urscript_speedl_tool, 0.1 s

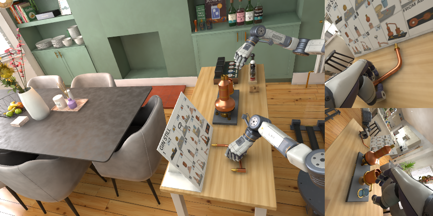R 355 686 1264, -32 94 10, -65 -14 -75, 34, tips 15 22 124, 24 71 125, 6 71 125, -10 40 66, -21 39 59. L 182 897 732, -1 100 0, 98 1 21, 13, tips 17 -27 107, 18 -67 108, 6 -44 74, -10 -40 67, -21 -39 60. Base. Camera 899, -13 58 81, 98 21 0

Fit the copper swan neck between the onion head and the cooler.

speedl(in_tool([0.000, 0.000, 0.000, 0.00, 0.00, 0.00]), a=5) # right
rq_move(165) # right
set_thumb([0.000, 0.000, 0.000]) # right
set_index([0.000, 0.000, 0.000]) # right
set_middle([0.000, 0.000, 0.000]) # right
set_ring([0.000, 0.000, 0.000]) # right
set_little([0.000, 0.000, 0.000]) # right
speedl(in_tool([0.000, 0.000, 0.000, 0.00, 0.00, 0.00]), a=5) # left
rq_move(220) # left
set_thumb([0.000, 0.000, 0.000]) # left
set_index([0.000, 0.000, 0.000]) # left
set_middle([0.000, 0.000, 0.000]) # left
set_ring([0.000, 0.000, 0.000]) # left
set_little([0.000, 0.000, 0.000]) # left
set_base([0.000, 0.000, 0.00])
